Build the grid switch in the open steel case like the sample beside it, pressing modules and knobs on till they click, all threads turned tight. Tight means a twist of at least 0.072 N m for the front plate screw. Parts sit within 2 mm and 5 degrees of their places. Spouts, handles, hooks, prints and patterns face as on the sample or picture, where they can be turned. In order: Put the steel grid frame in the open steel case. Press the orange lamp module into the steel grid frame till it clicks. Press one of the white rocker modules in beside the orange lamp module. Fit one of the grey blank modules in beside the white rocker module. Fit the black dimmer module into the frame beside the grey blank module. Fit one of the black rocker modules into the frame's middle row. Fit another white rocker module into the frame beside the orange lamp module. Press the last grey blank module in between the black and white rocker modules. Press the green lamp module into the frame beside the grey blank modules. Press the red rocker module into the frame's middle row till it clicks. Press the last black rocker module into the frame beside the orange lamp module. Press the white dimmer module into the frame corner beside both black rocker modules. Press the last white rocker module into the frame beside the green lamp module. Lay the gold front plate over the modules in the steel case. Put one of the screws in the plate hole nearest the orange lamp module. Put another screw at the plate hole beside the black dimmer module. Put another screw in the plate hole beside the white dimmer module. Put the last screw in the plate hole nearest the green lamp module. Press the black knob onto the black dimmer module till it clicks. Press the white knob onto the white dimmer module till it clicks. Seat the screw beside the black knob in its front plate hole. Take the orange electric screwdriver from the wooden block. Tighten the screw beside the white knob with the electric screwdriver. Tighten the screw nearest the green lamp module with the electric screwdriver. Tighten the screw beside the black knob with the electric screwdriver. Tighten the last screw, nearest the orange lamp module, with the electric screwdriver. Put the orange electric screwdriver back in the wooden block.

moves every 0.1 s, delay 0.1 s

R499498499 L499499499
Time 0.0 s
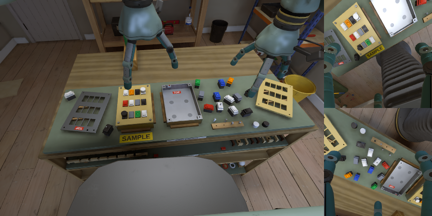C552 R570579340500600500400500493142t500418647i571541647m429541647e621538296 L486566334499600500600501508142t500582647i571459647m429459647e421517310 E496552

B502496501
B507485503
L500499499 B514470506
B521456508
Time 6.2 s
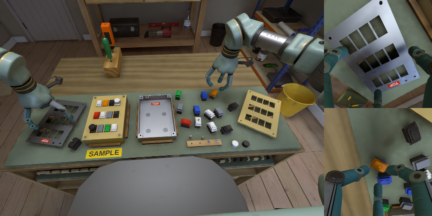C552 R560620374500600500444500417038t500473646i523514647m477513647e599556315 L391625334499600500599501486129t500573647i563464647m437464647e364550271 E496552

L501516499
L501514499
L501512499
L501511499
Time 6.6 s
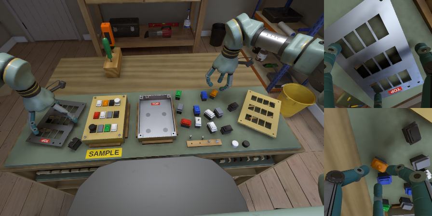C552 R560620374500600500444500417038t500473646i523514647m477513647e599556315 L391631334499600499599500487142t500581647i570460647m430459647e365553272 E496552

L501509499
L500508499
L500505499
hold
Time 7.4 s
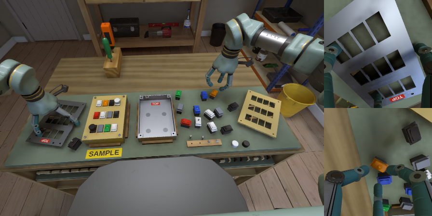C552 R560620374500600500444500417038t500473646i523514647m477513647e599556315 L391635334499600499599500486136t500577647i566462647m434462647e365555272 E496552

Lt500497501i500500501m500500501
Lt500497503i499503503m501503503
L500498499500500499500t500493504i494507504m506507504
Li491508503m509508503
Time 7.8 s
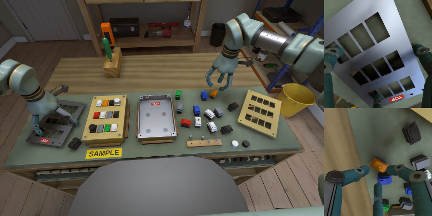C552 R560620374500600500444500417038t500473646i523514647m477513647e599556315 L391635334500600499599500486132t500576648i563462649m437462649e365555272 E496552

L500499499t500490501i492508501
L501497499i495507501m505507501
L501486499t500489502i497506501
L501471499t500490502m503507500
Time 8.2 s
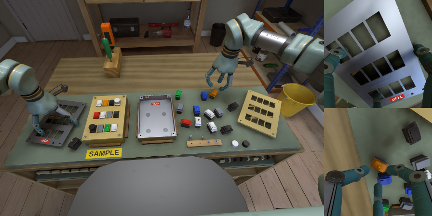C552 R560620374500600500444500417038t500473646i523514647m477513647e599556315 L391635334500600499599500486128t500577647i559464649m440464649e365554272 E496552

L501455499i498507501m502507501
L502447499
L506451499500497500500i499508501m501508501
L511462499500492500500
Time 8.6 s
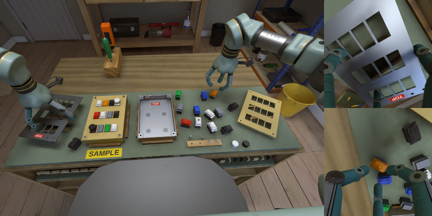C552 R560620374500600500444500417038t500473646i523514647m477513647e599556315 L392621334500600500599500487128t500577647i560465649m440464649e364549270 E496552

L517475499500485500500
R500499499 L521485500500480500500
L524492500500476500500t500488503i500507500m500507500
L526495501500474500500
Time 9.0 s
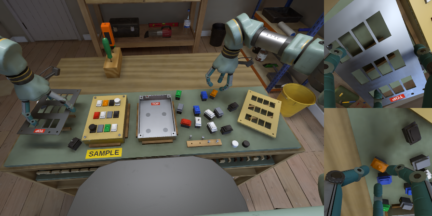C552 R560620374500600500444500417038t500473646i523514647m477513647e599556315 L397615335500600500600500504128t500577647i560465649m440465649e365547272 E496552

L527497500500474500500
L528498500500474500500
L528498500500474500500
L528499500500474500500
